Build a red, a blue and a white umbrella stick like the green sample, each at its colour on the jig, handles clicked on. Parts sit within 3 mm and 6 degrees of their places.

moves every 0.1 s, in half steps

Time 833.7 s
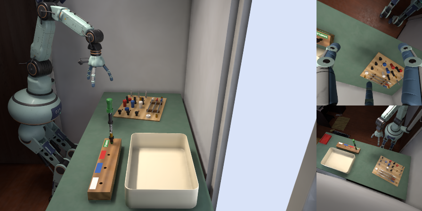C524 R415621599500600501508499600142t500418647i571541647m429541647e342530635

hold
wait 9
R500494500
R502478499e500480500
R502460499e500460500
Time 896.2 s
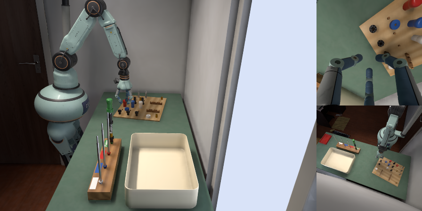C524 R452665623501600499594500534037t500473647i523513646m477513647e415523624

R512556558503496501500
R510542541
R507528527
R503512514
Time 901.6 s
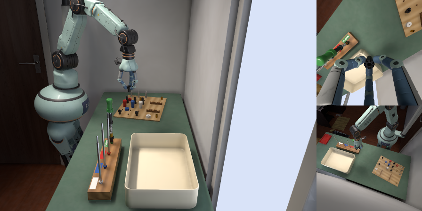C524 R466613554500600501593499536021t500482646i516509646m484509647e401518601

R485488394498500501500
R483490393
R477492391
R470498394
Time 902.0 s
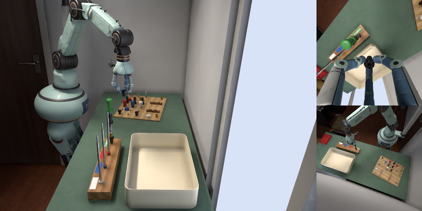C524 R462610530500600501593500537021t500482646i516509646m484509647e403524589

R464502396
R460506402
R457510410
R458512422
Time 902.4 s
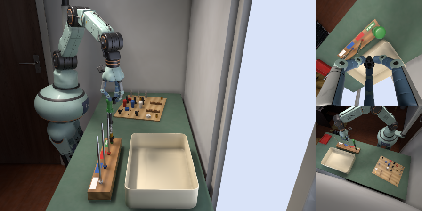C524 R454612509500600501593500537021t500482646i516509646m484509647e402532576

R467510440i495497498m507495496
R476508462
R488504481
hold
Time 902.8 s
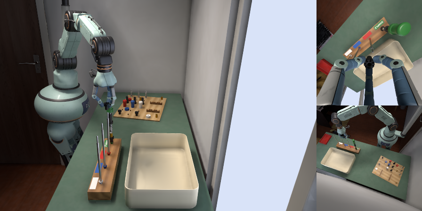C524 R448613499500600501593500537021t500482646i517509646m484509646e401536570

R500500500
hold
R501502502
R501506508501500502500
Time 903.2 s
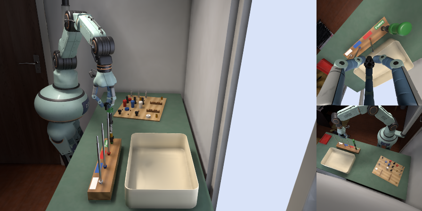C524 R448614499500600500593500537021t500482646i517509646m484509646e401536570

R500512515
R501516519501500502500
R500518517501500504500
R499520509
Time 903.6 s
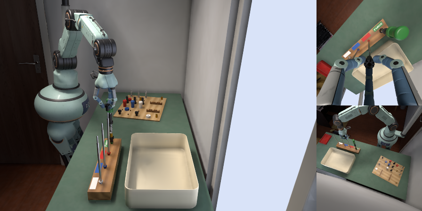C524 R448617503498600501593501537021t500482646i517509646m484509646e402535572

R499520503
R500526500
R500532500
R499536498m506496497
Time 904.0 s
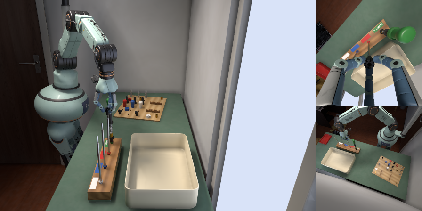C524 R448622503498600501593502537021t500482646i517509646m484509646e402536571

R497538499
R495538498500500496500
R494536496503500490500
R493534499508500482500
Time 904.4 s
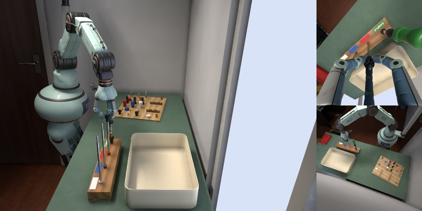C524 R448630502500600502593499537021t500482646i517509646m484509646e402538569

R493532499510500472500
R492532497513500467500
R492534497513500467500
R495536498514500466500
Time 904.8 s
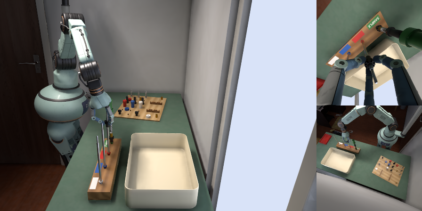C524 R447637502520597510591477536021t500483646i517510646m484509646e397539565

R495536498513500467500
R494542496510500472500
R495548498508500477500
R498554501506500487500
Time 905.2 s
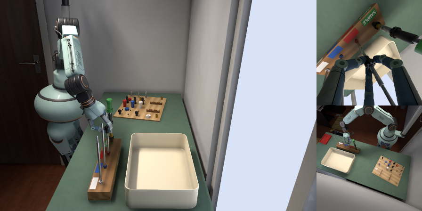C524 R446646502541589518583455533020t500483646i517509646m484508646e393544558

R500562500i493498497
R500564500
R500564500
R500564500
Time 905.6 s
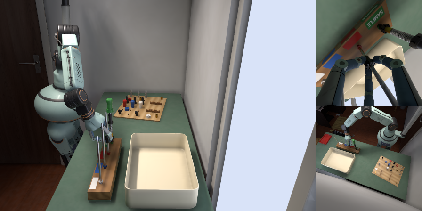C524 R446661502544587520581452532020t500483646i516509646m483508646e394552553

R500562500
R500554500m508498497
R500540500
R500520500
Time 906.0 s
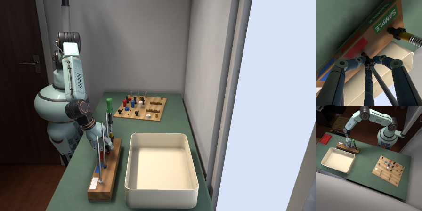C524 R446673501544587520581452532020t500483646i516509646m484508646e396559549

hold
R498500501
hold
R500500500
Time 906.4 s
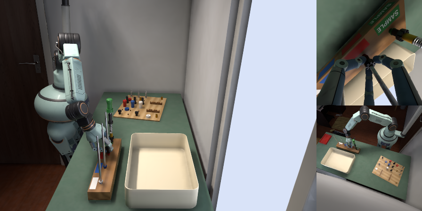C524 R446674501544588519582452532020t500483646i516509646m484509646e396560549

Rt500502499i495499498m506498498
Rt500501500i498500500m502499500
Rt500499500i501501500m499501500
Rt500497500i503501500m497502500
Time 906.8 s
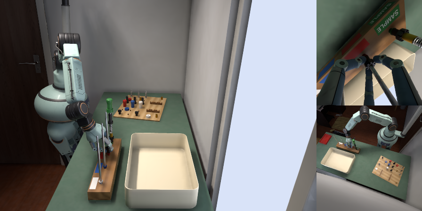C524 R446674501544588519582452532021t500483646i517510646m483509647e396560549

Rt500495500i504502500m496502500
Rm497502500
Rt500496500
Rt500497501i501501500m499501500
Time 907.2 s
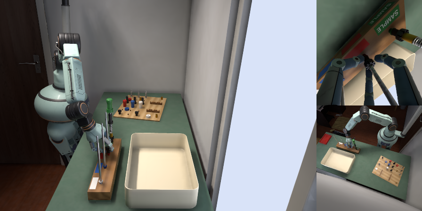C524 R446674502544588519582452532031t500477646i521511646m479511647e396560549

R498498501i501501500m499501500
R492484497t500498501
R484468492t500499500
R473446487
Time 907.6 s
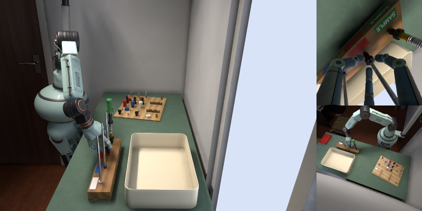C524 R444669500544588519582452532033t500475647i522512646m479512647e394557550

R464430491
R455424512
R454432540
R458446567499500503500
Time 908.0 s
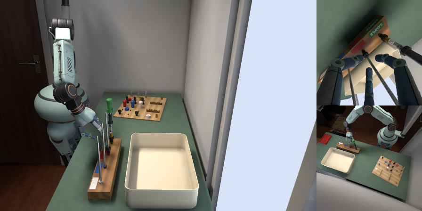C524 R434653505545588518582452532034t500475647i522512646m479512647e388544556

R463464590500498504500
R467470600500498504500
R468472603500500504500
R476476607499500507500
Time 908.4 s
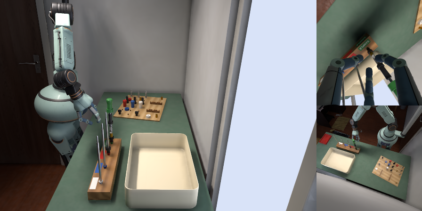C524 R426646527542589517583455532034t500475647i522512646m479512647e384528570

R488480608499498509500
R501486610498498512500
R512494610496498512500
R524500609494500513500
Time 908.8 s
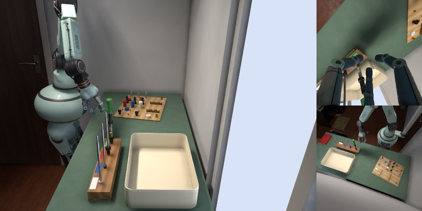C524 R427644551534593514586463534034t500475647i522512646m479512647e384517588

R536504606495500515500
R545506601496500517500
R549510599495498515500
R550512598493498516500
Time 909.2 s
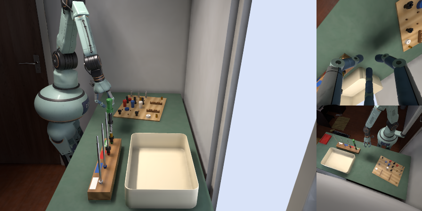C524 R436646573523597510590475536034t500475647i522512646m479512647e389513602

R550512598493500516500
R552512598494502513500
R554512597496500512500
R554514597496500512500
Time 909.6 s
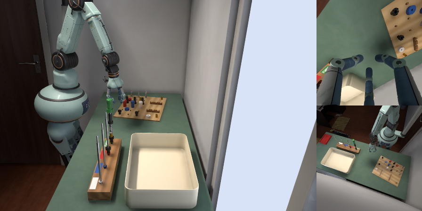C524 R447649595512599504592487537034t500475647i522512646m479512647e396514612

R553516595497502510500
R553516595497502510500
R555516592499500509500
R557518593499500507500
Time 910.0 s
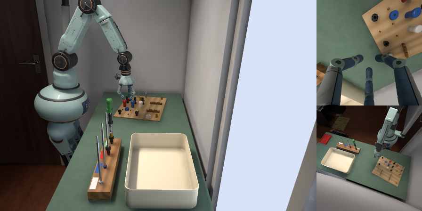C524 R459653616504600501593496537034t500475647i522512646m479512647e406518620

R557520593498500505500
R557522593500500504500
R556522592
R557522589501502502500
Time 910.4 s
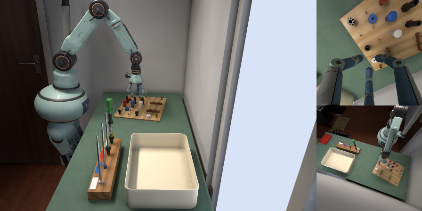C524 R471657636501600499593499537034t500475647i522512646m479512647e417524630

R560524590
R559524588
R560524590
R559524588
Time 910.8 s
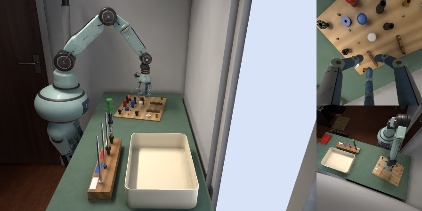C524 R484662656500600499593500536034t500475647i522512646m479512647e426534640

R559524586
R559524588
R559524588
R559526588
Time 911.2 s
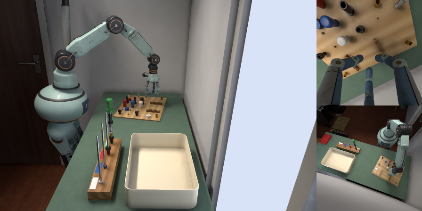C524 R495667674500600499593500536034t500475647i522512646m479512647e434547651

R557528589
R555528592
R552528591
R544528583
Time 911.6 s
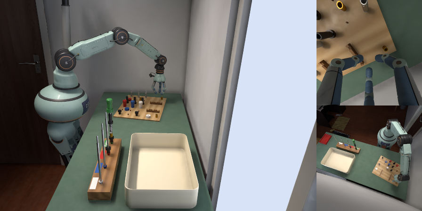C524 R508674696500600499593500537034t500475647i522512646m479512647e440566662

R537524569
R527518550
R516512534
R507506517
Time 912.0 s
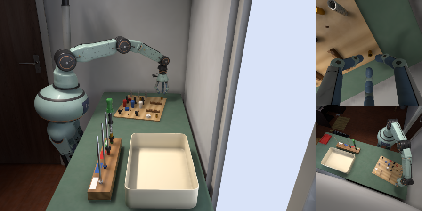C524 R513677707500600500593500537034t500475647i522512646m479512647e442581668

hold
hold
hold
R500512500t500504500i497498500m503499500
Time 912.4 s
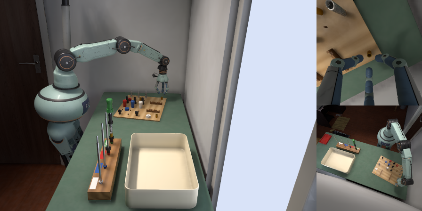C524 R513677707501600500593499537034t500475647i522512646m479512647e442582668

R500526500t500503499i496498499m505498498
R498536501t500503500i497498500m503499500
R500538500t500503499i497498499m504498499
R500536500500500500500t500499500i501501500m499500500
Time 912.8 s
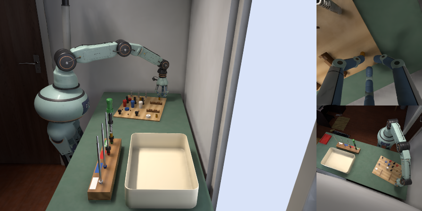C524 R513685707500600500593500537024t500480645i518510646m483510646e443587668

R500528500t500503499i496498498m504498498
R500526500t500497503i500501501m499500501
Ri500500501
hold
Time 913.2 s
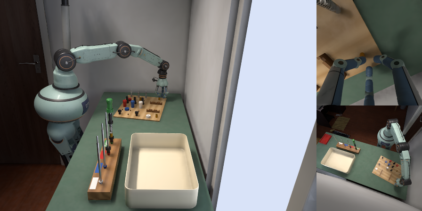C524 R513686707500600500593500537023t500483645i518510646m482510647e443589669

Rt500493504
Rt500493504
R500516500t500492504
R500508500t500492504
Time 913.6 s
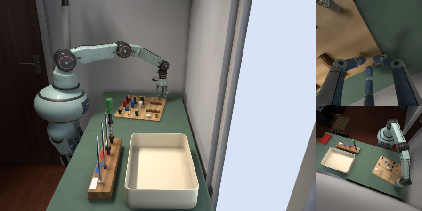C524 R513686707500600500593500537024t500482646i518510647m482510647e443589669

R501498502t500491504
R501482502
R499470503
R500468500t500500499
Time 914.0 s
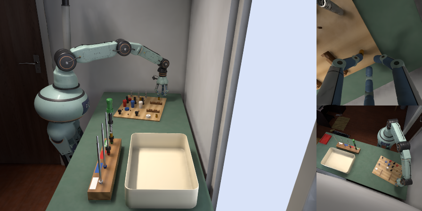C524 R513681707500600500593500537030t500473649i518510647m482510647e443585668

R500474500t500504498
R500486500t500505498
hold
Rt500502499
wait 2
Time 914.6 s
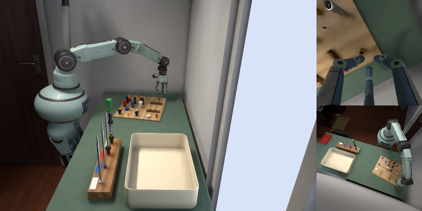C524 R513679707500600500593500537026t500479647i518510647m482510647e442583668

R492502497
R484504493
R475506491
R470512489501500502500
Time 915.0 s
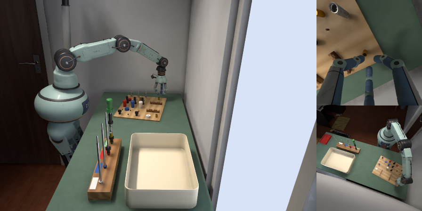C524 R510680706500600500593500537026t500479646i518510647m482510647e441578668

R477522492
R490534497
R497538499
R500532500
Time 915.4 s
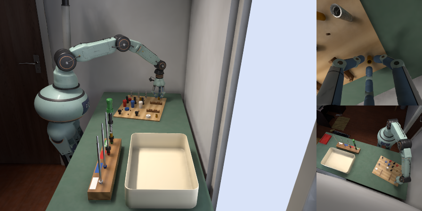C524 R506685705500600500593500537026t500479646i518510647m482510647e442579668

R500516500
R500504500
hold
hold
Rt500505500i496497500m505497500
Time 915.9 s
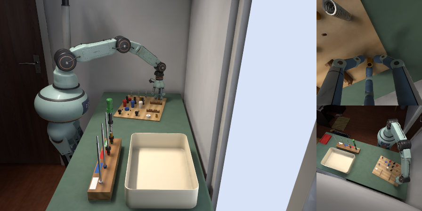C524 R506688704500600500593500537026t500479646i518510647m482510647e442580668

hold
Rt500505500i495497500m505497500
Rt500505500i495498500m505497500
Rt500505500i495498500m505497500
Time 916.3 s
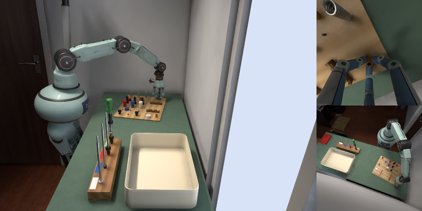C524 R506688704500600500593500537015t500485647i513507647m487507647e442580668

Rt500505500i495497500m506497499
Rt500501499i497498498m504498498
Rt500504497i493496495m508496495
Rt500505497i492496495m508495495
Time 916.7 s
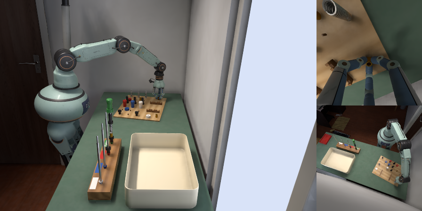C524 R506688704500600500593500537011t500486646i512506646m489506647e442580668

Ri493497496
Rm507496496
hold
hold
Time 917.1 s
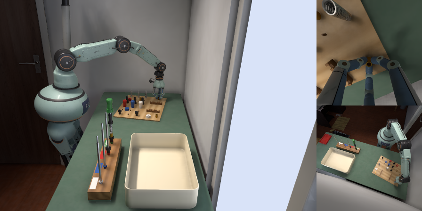C524 R506688704500600500593500537010t500486646i511506646m489506647e442580668

R500482500
R500462500
R499440498
R496424491
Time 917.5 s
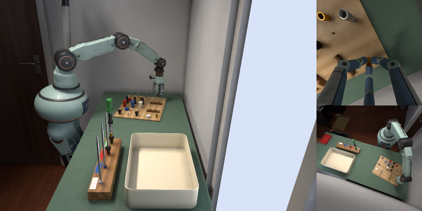C524 R506678704500600500593500537010t500486646i511506646m489506647e441574667

R494410474
R491408456
R487414436
R483424425498500501500
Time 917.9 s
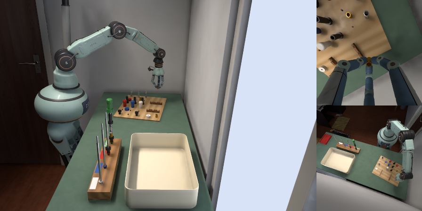C524 R504659693500600500593500537010t500486646i511506646m489506647e436557660

R482432417
R480440413
R480446409
R480452407
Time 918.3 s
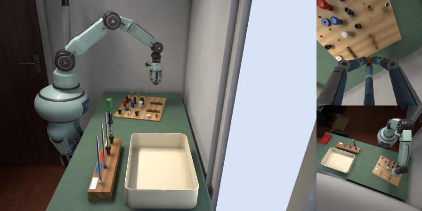C524 R500646673500600500593499537010t500486646i511506646m489506647e430541649

R478456403
R477460401
R479462401
R479462399
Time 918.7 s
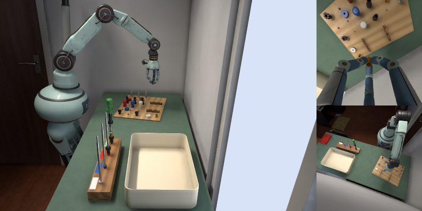C524 R496638654501600500593499537010t500486646i511506646m489506647e423530638

R477462401
R477460401
R479462401
R479462399
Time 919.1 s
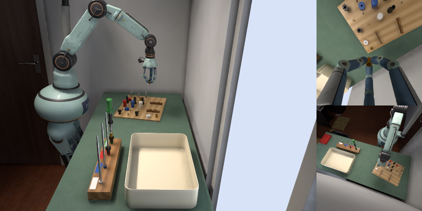C524 R491629630501600500593499537010t500486646i511506646m489506647e416524628

R477462401
R477462401t500506497i494497497m506495496
R477466401
R477468401
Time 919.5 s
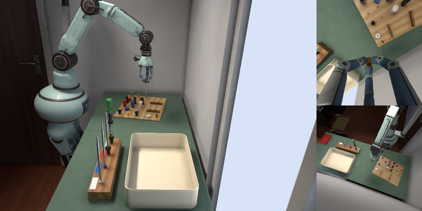C524 R485621608500600501593499537010t500487646i511506646m489506647e409519620

R476472398
R476474398
R476476398
R474478398
